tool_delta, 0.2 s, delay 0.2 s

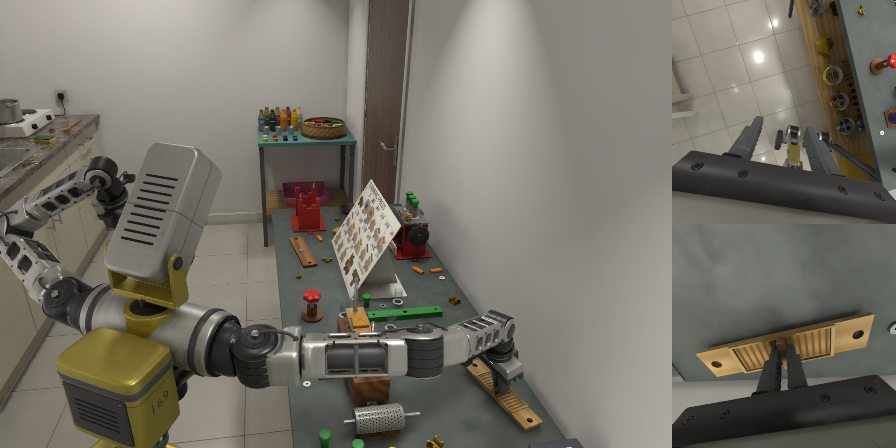R 425 876 909, 22 97 10, -40 0 92, 9. L -507 579 1100, 10 96 28, 94 0 -35, 57. Base. Camera 911, 1 43 90, 100 -2 0

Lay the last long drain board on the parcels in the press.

R485504418501500504498 L500500500 B500500500
